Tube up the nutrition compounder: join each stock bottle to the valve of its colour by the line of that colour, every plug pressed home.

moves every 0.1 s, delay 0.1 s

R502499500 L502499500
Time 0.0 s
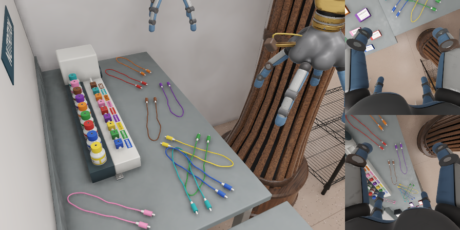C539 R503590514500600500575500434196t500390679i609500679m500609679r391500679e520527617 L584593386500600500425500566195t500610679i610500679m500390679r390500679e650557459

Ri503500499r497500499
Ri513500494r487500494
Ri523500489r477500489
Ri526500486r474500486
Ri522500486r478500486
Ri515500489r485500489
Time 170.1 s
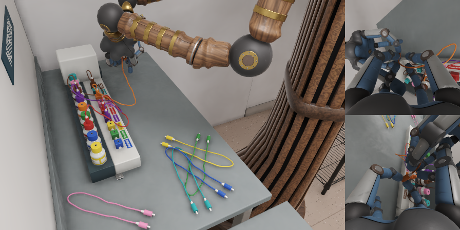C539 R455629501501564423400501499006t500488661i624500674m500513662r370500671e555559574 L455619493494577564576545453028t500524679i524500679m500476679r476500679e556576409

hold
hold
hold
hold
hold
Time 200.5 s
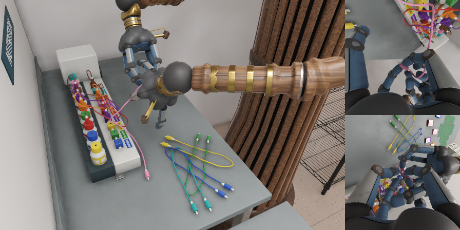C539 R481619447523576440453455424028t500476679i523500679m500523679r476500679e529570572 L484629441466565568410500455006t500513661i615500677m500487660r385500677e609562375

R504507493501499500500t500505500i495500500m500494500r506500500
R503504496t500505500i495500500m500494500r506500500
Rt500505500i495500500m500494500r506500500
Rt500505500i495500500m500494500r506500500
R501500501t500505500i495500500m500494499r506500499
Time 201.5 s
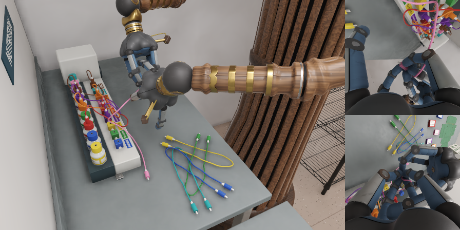C539 R482622444524577441453456423004t500486679i512499680m499510681r487499680e528571569 L484629441466565568410500455006t500513660i615500677m501487660r385500677e609562375

Rt500509495i487501491m501485490r514501492
Rt500511494i485500488m501482491r517500491
Rt500511494i485500487m501481490r518500490 Lt500483486m499525477
Rt500511494i484500489m501480490r518500490
Rt500512493i483500489m501480489r519501489
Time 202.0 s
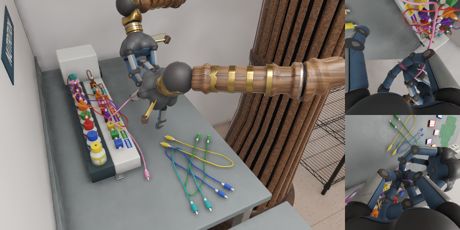C539 R482622444524577441453456423001t500487679i508500679m499507680r488499679e528571569 L484630441466565568410500455006t500513661i615500677m501487660r385500677e608562375

Rt500514493i482500489m501479488r520501488
Rt500515492i481500488m501478486r521501487 Lt500484487i501500500m498525478r499500500
R502499501t500515491i480500487m501477485r522501486 Lt500489491i508500497m498518485r492500496
Rt500516490i479500486m501475485r523501485 Lt500501498i517500491m498503496r480500489
Rt500517490i478500485m501474484r524501484 Lt500509502i522500487m498492502r478500487
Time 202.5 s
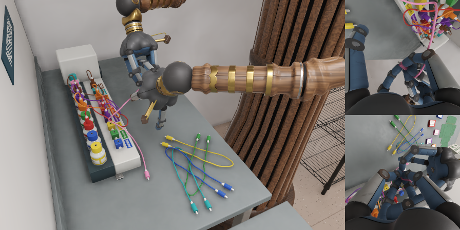C539 R482622444524577441453456423000t500487679i508500679m499507680r488499680e528571569 L484629441466565568410500455007t500513661i620500675m502486661r380500675e608562375

Rt500518489i477500484m501473483r525501483 Lt500510502i520500486m498490502r478500485
Ri476500483m500472481r526501482 Lt500509503i515500489m499490503r491500494
Rt500519488i475500482m501470480r527501481 Lt500503501i509500493m500495502r490500492
Ri474500481m501469479r528501480 Lm500499500r490500491
Rt500520487i473500480m501468478r529501480 Lr488500490
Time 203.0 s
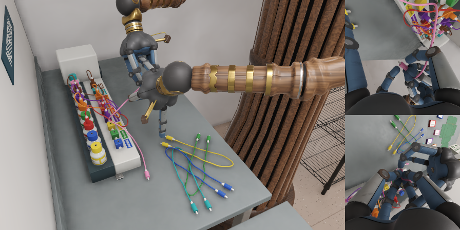C539 R482621445524578442454456423000t500487679i508500678m499507681r489499679e528570569 L484630441466565568410500456028t500523663i646500658m500476663r366500667e608562375

Rt500521487i472500480m501467477r530501479 Lr488500490
Lm500501500r483500485
L501499500r483500485
L502500499r481500483
L504501495r480500481
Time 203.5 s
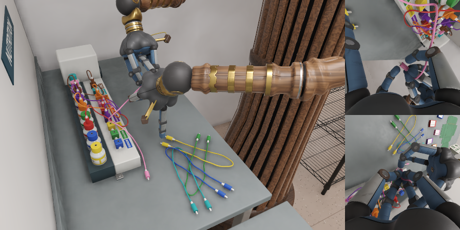C539 R482621445524578442454457423000t500488679i508500678m499507681r489500679e528570570 L484630441466565568410500456026t500523663i645500658m500477663r362500664e608562375

L507502489r481500481
L512502478499500499500r483500482
L518502467496500498500r488500487e511491484
L523501456493500497500r495500495e514485477
R501499500 L525500452491500495500r504500504
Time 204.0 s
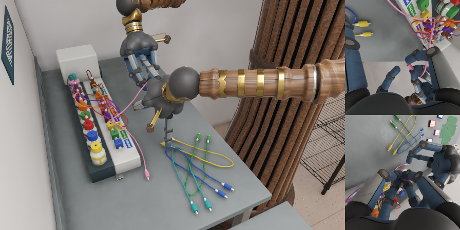C539 R483622444524577442454456423000t500488679i508500678m499507681r489500679e528571569 L490632429468570564411500455026t500523663i645500658m500477663r345500648e613560371

L522499459491500495500r509500509
L516499470492501496500r508500508
L509499484r505500505
L503499495
L501500501499500499500
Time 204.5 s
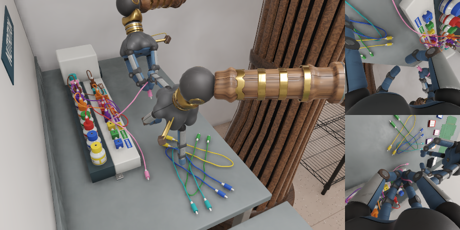C539 R483622444524577441453456423000t500488679i508500678m499507681r489500679e528570569 L498632412472579555410500455026t500523663i645500658m500477663r353500657e619553362

L501499501
hold
hold
R494500506502499502500 L504498493
R485501513505497504500 L506498484498501499500
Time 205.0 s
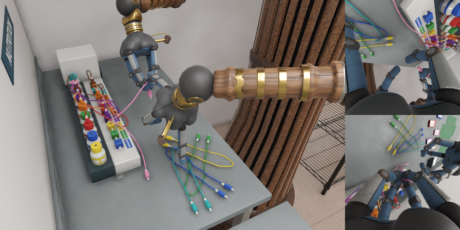C539 R482622444524578442454456423000t500488679i508500678m499507681r489500679e528570569 L499632412473579555411500455026t500523663i645500658m500477663r354500657e619552361

R472502523508494507500 L502501474492505497500
R462504530511492510500 L494506469486509495500
R459504531512491511500 L485512472480511493500e451481487
R462504529512492510500 L478517478477513492500
R464504528511493509500 L476518482475513493500
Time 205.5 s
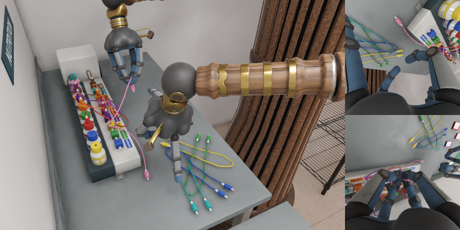C539 R464624458517590460471465411000t500488679i508500678m499507681r489500679e514564572 L496636397487592538405499468026t500523663i645500658m500477663r354500657e608545355

R458507523512491511500 L476517483475513494500
R452511515514490513500 L478517485476513495500
R453515502513492511500 L484512490482509498500
R459518491510494509500 L493506495491504500500
R473516489506496506500 L500501498496501500500
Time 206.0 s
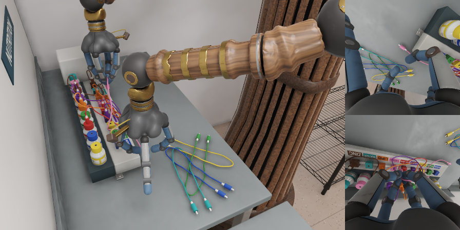C539 R439631466505598483491483402000t500488679i508500678m499507681r489500679e494553568 L485645388500600502401500489026t500523663i645500658m500477663r354500657e578536357

R487512492
R496507497500500502500 L503499501
R500503500
hold
hold
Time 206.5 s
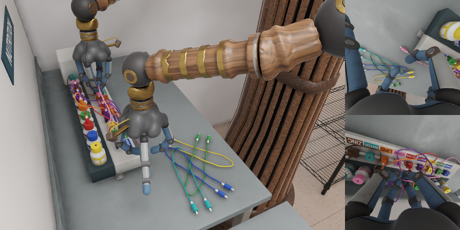C539 R433636464501599486494486401000t500488679i508500678m499507681r489500679e488550561 L485645388500600500401500489026t500523663i645500658m500477663r354500657e577535357

hold
hold
R501502502 L501506499
R500504504 L501514500500501500500
R498508507 L501525501500503500500
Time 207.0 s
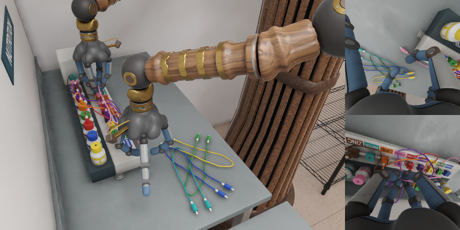C539 R432637464501599486494486401000t500488679i508500678m499507681r489500679e488550561 L485648387501600500401501489026t500523663i645500658m500477663r354500657e577536358

R497511508 L500534500500503501500
R498511507 L500540499500503501500
R500508503 L501540500
R503505500 L502534500500502501500
R507502496e496498495 L502526500
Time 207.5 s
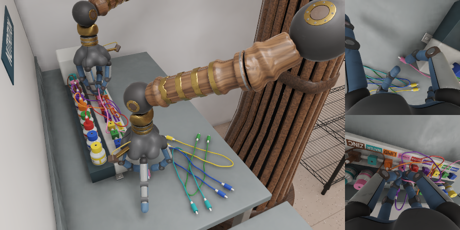C539 R431642467501599486494486401000t500488679i508500678m499507681r489500679e489551561 L484667388501600500400501494026t500523663i645500658m500477663r354500657e572542367

R510499493e496499495 L502516500
R510499492 L502508500t500497500m500503500
R510499493 L501503499t500495500m500505500
R508499494 Lt500495500m500505500
R505499497 Lt500495500m500505500
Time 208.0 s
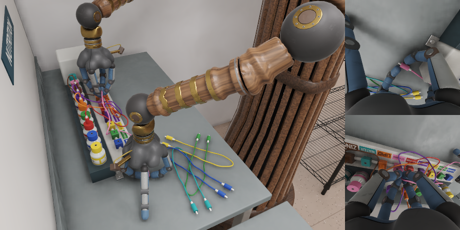C539 R435643463501599486494486401000t500488679i507500678m499507681r489500679e489552560 L484674387500600500400500495019t500519663i645500658m500481663r354500657e570545372

R501498500 Lt500495500m500505500
R497498503 Lt500495500m500505500
R495498505 Lt500498498m500504497r501500501
R495499506 Lt500491492i497500502m500515488r506500505
R496500505 Lt500485486i494500505m500524478r507500506
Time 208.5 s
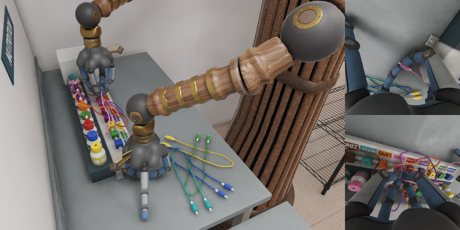C539 R434642464501599486494486401000t500488679i508500678m499507681r489500679e489552560 L484674387500600500400500495010t500515663i645500658m500485662r355500658e570545372

R498503503 Lt500483485i491500507m500526476r508500506
R500504502 Lt500483486i492500506m500525478r508500506
R501505501 Li492500506m499525479r508500506
R501507500 Lr508500506
Lt500484487i494500504r508500505
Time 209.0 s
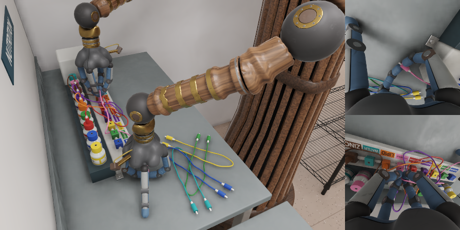C539 R432643466500599486494486401000t500488679i508500678m499507681r489500679e489552560 L484674387500600500400500495007t500513660i635500667m501487660r363500665e570545372

R502507500 Lm499525478r508500505
hold
Lr508500505
hold
hold
R502505500
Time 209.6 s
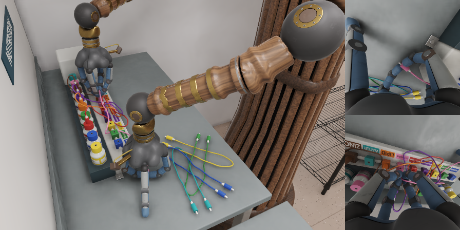C539 R432643465500599486494486401000t500488679i507500678m499507681r489500679e489552560 L484673387500600500400500495007t500513661i633500668m501487661r365500666e570545372

R502502500
R503500500
R503498501
hold
R502500500
R502503500
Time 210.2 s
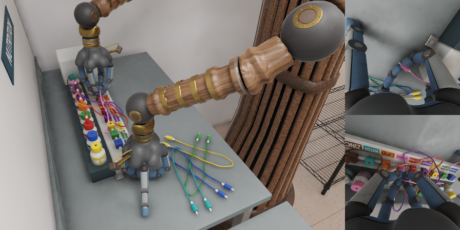C539 R432643466501599486494486401000t500488679i507500678m499507681r489500679e489552561 L484673387500600500400500495007t500513661i634500668m501487661r365500666e570545372

R501505500
R501505500
R502504500
Li496500503m498525478r508500505
hold
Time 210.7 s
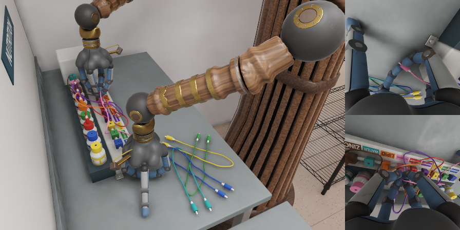C539 R432644466501599486494486401000t500488679i507500678m499507681r489501679e490552560 L484673387500600499400500495007t500513661i633500668m501487661r365500666e570545372

hold
R501505500
R501506500
R502508500
R502509500
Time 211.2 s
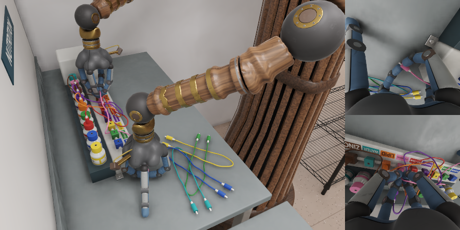C539 R432645466501599486494486401000t500488679i507500678m499507681r489501679e490552560 L484673387500600500400500495007t500513661i634500668m500487661r366500666e570545372

R502508500
R502509500
hold
hold
hold
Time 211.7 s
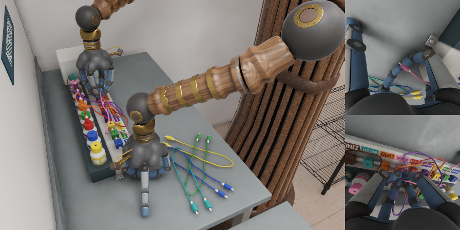C539 R433646466500599486494486401000t500488679i507500678m499507681r489501679e490552559 L484673387500600500400500495007t500513661i634500668m500487661r366500666e570545372

R501507500 L501496501
R501506500t500520487 L501488501
R501504500t500513491i482500486m501478484r520499486 L501476503502499500500m498525478r508500505e504490486
R501502500t500499497i501500496m501500494r502499495 L501465508503497500500r508500505
R501501501t500490500i514500501m501515498r489499500 L500460521508493501500r508500504
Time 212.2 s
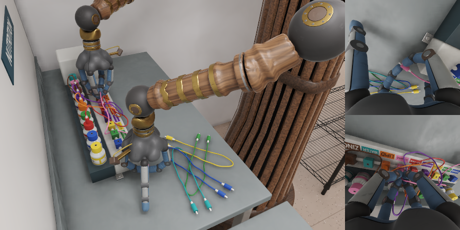C539 R433646466501599486494486401000t500488678i508501678m499507681r489501679e490552560 L484666388499600501400499494007t500513661i628500672m500487661r374500672e572543369

R502497501t500488501i517499502m501518499r487499501 L499459537513488502500r508500504
R502487502t500488502i517499503m501518501r486499502 L499461551518483503500
R504478504500500499500t500495501i508500501m500508501r493500501e494493506 L499464560522480505500
R510472507497499496500t500499500i502500500r498500500e497494513 L499466565523479507500
R519470510493498491500t500502500i499500500m500499500r501500500e505498519 L498466566522478509500
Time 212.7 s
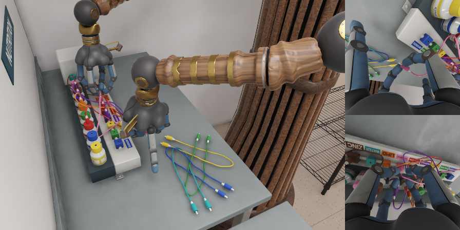C539 R433640467502599486494486401031t500474679i525500679m500525679r475500679e490551562 L482646413488595528406499466007t500513661i628500672m500487661r383500676e585546364

R531473514487497484500e515504522 L499467567522478511500
R541478516483497478500t500501500i499500500m500499500e523510522 L499467567521479512500
R545481515482496477500e526513517 L498470565519480513500
R543483511483496479500e524512510 L496475560516482513500
R537482503487497483500 L491485551512486511500
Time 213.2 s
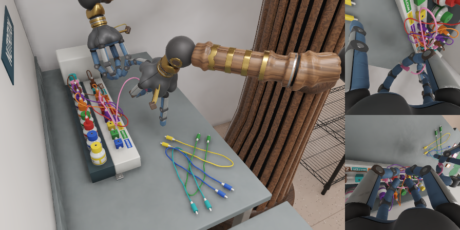C539 R453626473533586462491463408028t500476679i524500679m500524679r476500679e500555575 L480628449454574549427499432007t500513661i628500672m500487661r383500676e609565380

R530482495492498489500 L487496540508490508500
R522484491497499494500 L487506526505494505500
R516487490499499497500 L489511515
R509492493 L494508507
R505496497 L499503502
